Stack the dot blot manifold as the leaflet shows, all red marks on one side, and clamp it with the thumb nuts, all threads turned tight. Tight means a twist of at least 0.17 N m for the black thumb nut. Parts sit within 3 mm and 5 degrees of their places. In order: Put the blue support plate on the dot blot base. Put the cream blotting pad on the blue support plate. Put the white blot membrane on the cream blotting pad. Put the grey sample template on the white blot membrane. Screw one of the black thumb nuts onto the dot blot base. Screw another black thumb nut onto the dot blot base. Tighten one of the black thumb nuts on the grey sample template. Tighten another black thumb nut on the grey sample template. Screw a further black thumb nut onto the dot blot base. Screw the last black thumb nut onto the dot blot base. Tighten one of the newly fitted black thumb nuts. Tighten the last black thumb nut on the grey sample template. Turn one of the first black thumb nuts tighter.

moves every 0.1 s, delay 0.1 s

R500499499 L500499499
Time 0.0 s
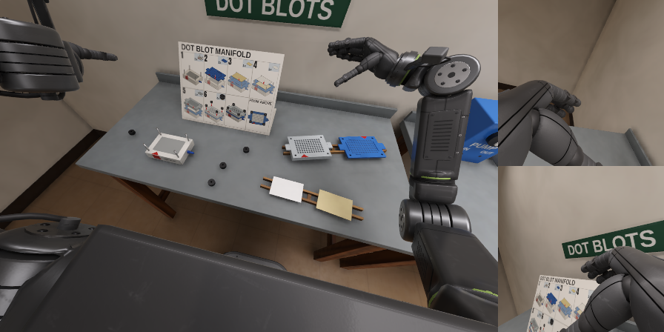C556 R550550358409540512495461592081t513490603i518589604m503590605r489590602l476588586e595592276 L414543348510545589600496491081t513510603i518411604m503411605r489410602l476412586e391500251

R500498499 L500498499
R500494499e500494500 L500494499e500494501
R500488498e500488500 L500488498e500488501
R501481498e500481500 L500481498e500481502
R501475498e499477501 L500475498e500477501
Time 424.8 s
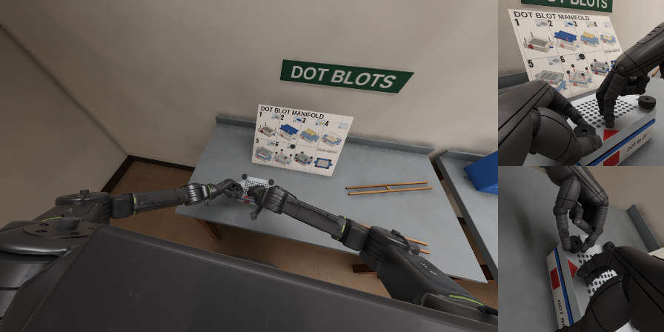C556 R505669319503600496448505585065t513500604i520579605m506578605r491533555l482533550e580612266 L488669329569571485454528416006t519473604i513447605m505462553r491464547l482465543e399600284

hold
Rm500515501 L493500503501502500500
L493500504503506499500
Ri499497500 L493500504504509499500t490472486i506531483
L493499504505511499500
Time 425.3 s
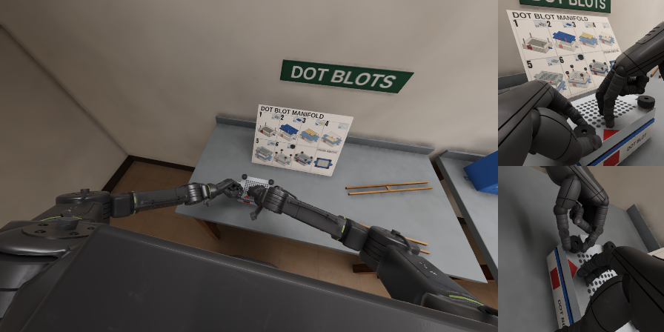C556 R505669320503600496448505585066t513500604i520579605m506578605r491533555l482533550e580612266 L488669329569571484451529418006t519473604i513447605m505462553r491464547l482465543e399599287

L492499504504510499500
Lt498472486i506529485
L493500504
hold
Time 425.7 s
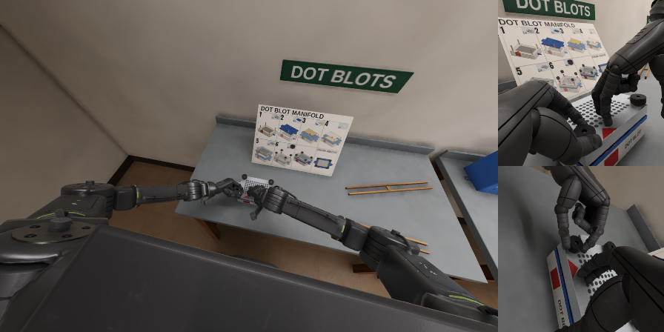C556 R504669319503600496448505585065t513500604i520578605m505578605r491533555l482533550e580612266 L487669329568570481444533424005t521472604i513447605m505462553r491464547l482465543e400598290

Ri500499500
hold
L498501501
hold
hold
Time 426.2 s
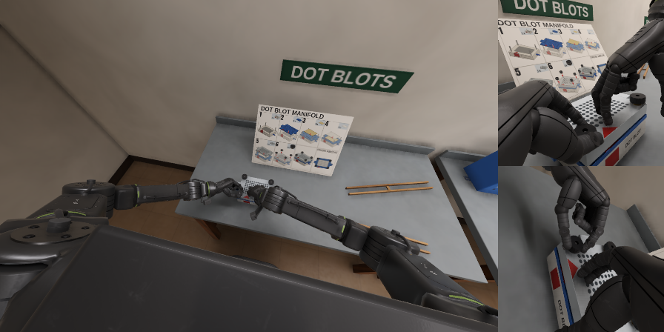C556 R505669319503600496448505585065t513500604i520578605m505578605r491533555l482533550e580612266 L488670329568571481444534424004t522472603i513447605m505462553r491464547l482465543e401598290

hold
Ri501500500 L499501501
Ri501500501 L499501501500500500500
hold
hold
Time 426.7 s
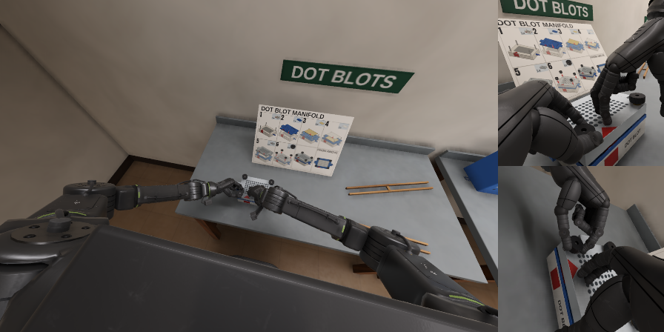C556 R505669319503600496448505585065t513500604i520578605m505578605r491533555l482533550e581612266 L488670329568571481444534424004t522471603i513447605m505462553r491464547l482465543e401598290

Ri501501500
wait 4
Ri501502500 L496499502497496501500t497484494i504519493
L493498503494491502500t499497499i500503499
L493496503491486503500t500501500i500499500
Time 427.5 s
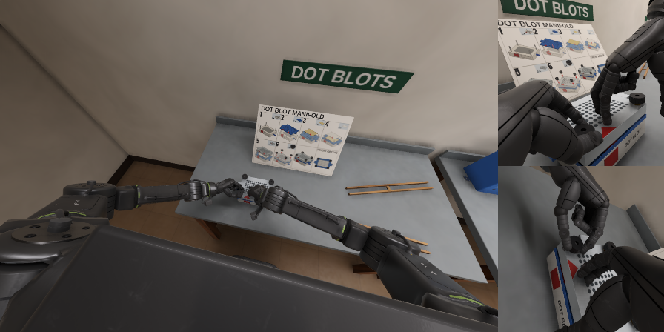C556 R505669319503600496448505585065t513500604i520578606m505578605r491533555l482533550e581612266 L488670329568571482446532423005t522472603i515446605m505462553r491464547l482465543e400598288

R500513499 L495495502489483503500t499501499i498499499
R500509499 L496492502488482502500t499501499i499500499
R501503500 L498490502488482502500t500500499i500500499
R501492501 L500487503491483502500t497507501i500495500m500501503r500500501l500501502
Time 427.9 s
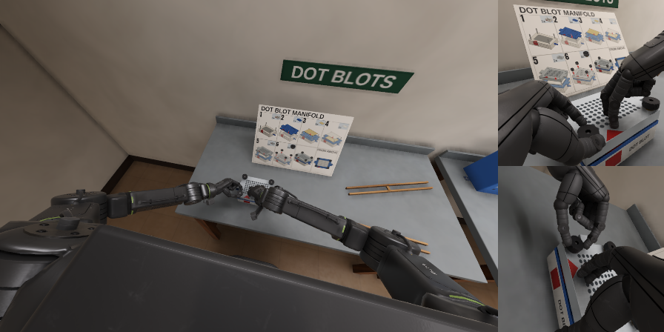C556 R505669319503600495448506585066t513500604i520579606m505579605r491533555l482533550e581611266 L487668329569571486461520410010t522475603i512443605m505462553r491464547l482465543e397600280

R501482503 L502485505494484502500t494511501i500491500m500501506r500503503l500502503
R502480509i500499500m500507500 L503487509496482502500t493510501m500501507r500502505l500502505
R504482515m500491500 L505490513496481502500t494506500i500496500m500500505r500501503l500500503
R506490520i499499500m500487500 L506494518496479502500t496503501m500500504r500500502l501500503
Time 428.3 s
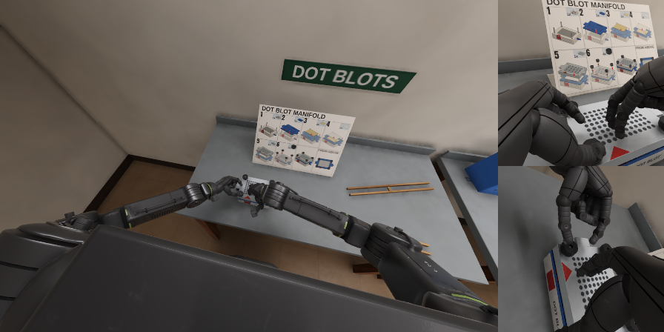C556 R506664320505600492448509585073t513500604i521579606m506592606r491533555l482533550e582609267 L488663331570571494479512403022t516484604i513435605m505464559r491466551l481467547e400608265

R507495523m500488499 L507497522496479501500r500500502
R507498525 L508500525496478500500t498501500
R507501525 L508502526496478500500t499500500r500500502l500500501
R507503524 L508504525496478499500m500500501r500500502l500500501
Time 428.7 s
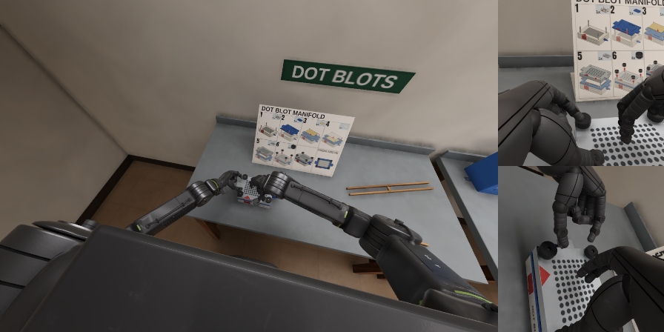C556 R508662328505599491448510585066t513500604i520579606m505579605r491533555l482533550e581607272 L490662339569572507504506400025t513487604i513435605m505464562r491466553l482467549e413619257

R506506522500500500500 L508506522497479498500
R505509516 L507509517497481498500
R503512510 L506511511498485498500r500500501
R501512504 L504514506498490498500
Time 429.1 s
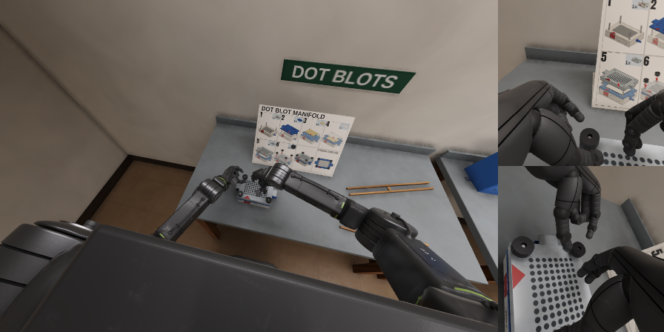C556 R510665336505599491448510585066t513500604i520579606m505579605r491533555l482533550e578606274 L491664347567571520527502404025t513486605i513435605m505464563r491466555l482467550e429625252

R500510501 L503514502500494499500
Re499499502 L502511500
R500502499
hold
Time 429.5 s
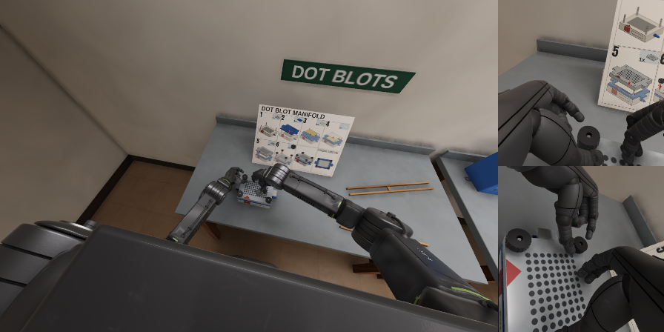C556 R510668336505599491448510585066t513500604i520579606m505579605r491533555l482533550e577606275 L492669348567571524534501406025t513486605i513435605m505464563r491466555l482467550e435626251

L500500499
hold
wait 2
R500501499
R500504499
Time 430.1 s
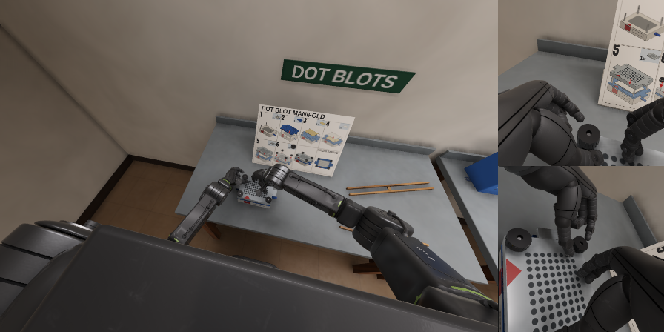C556 R510668336505599491448510585066t513500604i520579606m505579605r491533555l482533550e578606275 L492669348566571524534501406025t513486605i513435605m505464563r491466555l482467550e435626251

R500507498
R500508498
R501510498
R501511498
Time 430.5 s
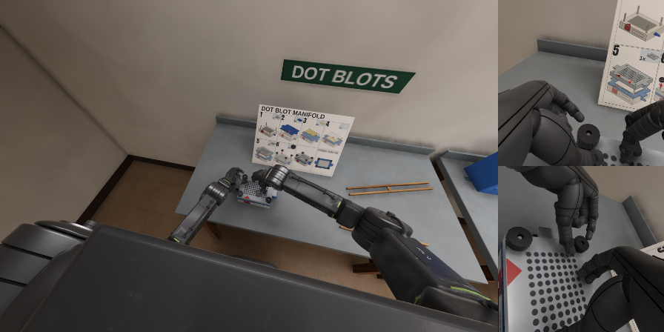C556 R510669337504600493448509585065t513500604i519578605m505578605r491533555l482533550e577606275 L492669349566571525534501406025t513486605i513435605m505464563r491466555l482467550e435626251

R501512498m500501501
Ri501501500
hold
hold
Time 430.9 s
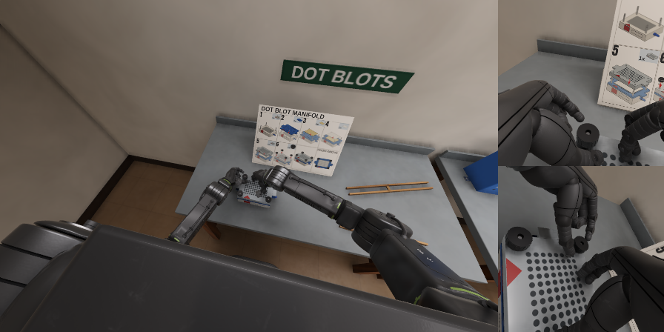C556 R510669338503600494448506585065t513500604i519578605m505578604r491533555l482533550e577607275 L492669349566571525534501406025t513486605i513435605m505464563r491466555l482467550e435627252

R501512498m500502502 L499501502499500500500t500495500i500505500
R501513498
R501514498m500503502 Lt500495500
Ri502502500 L499501501499500500500t500496500i500504500
Ri502503500 Lt500496500i500504500
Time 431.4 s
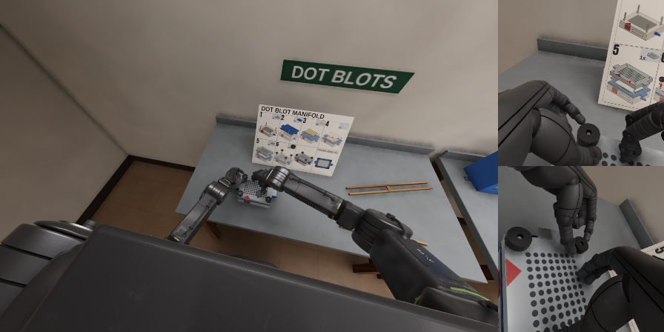C556 R510669338503600495448506585064t513500604i519577605m505577605r491533555l482533550e577607275 L492669350566571524534500406018t513482605i513439605m505464563r491466555l482467550e434627253

Rm501504502 Lt500496500i500504500
Rm500505502 L500500502t500495500i500504500
Ri502504500 Lt500495500i500504500
Lt499500500i500502500
Rm500506502 L500501502500501500500t501490497i502509497m500500499r500500499
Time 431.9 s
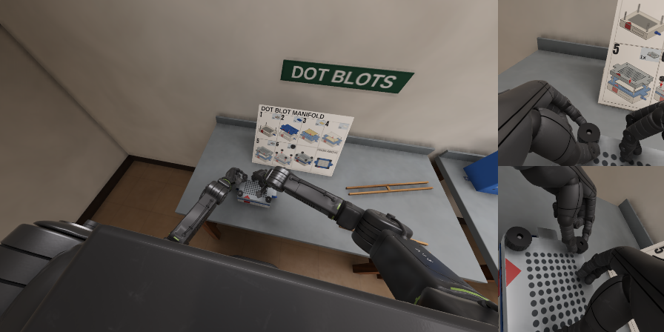C556 R510669338503600495448505585065t513500604i520577605m505577605r491533555l482533550e577607275 L492669350566571524534500406012t512478605i513443605m505464563r491466555l482467550e434626253

Ri502504500 L500501503502507500500t502479493i503520493m500500497r500500497l500500498
Rm500506502 L500501503504513501500t504469487i505528487l501500498
L499500504506518501500m500500497
Ri502505499m500507502 L499500504506520501500t504470487i505528487m500500497r500500498l501499498
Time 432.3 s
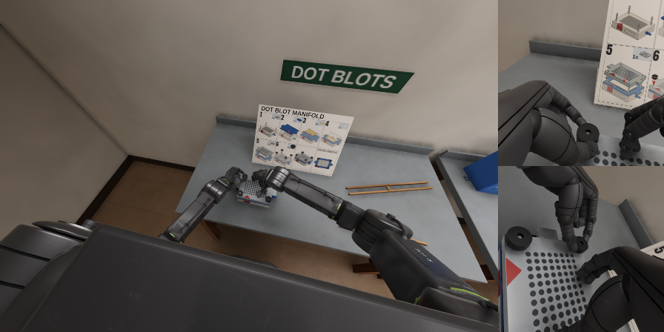C556 R510669338503600496448505585065t513500604i520578606m505578605r491533555l482533550e577607275 L492669350568571518522504403008t512476604i513445605m505464560r492466553l482467548e427625258

L498500504507521501500t505468485i506530485r500500498
L499500504507521501500m500500497r500500498l500500498
L499500503507521501500t502468485r500500498l500500498
R502514498i501502500m501509503 L500499503506521500500i506528486m500500497r500500498
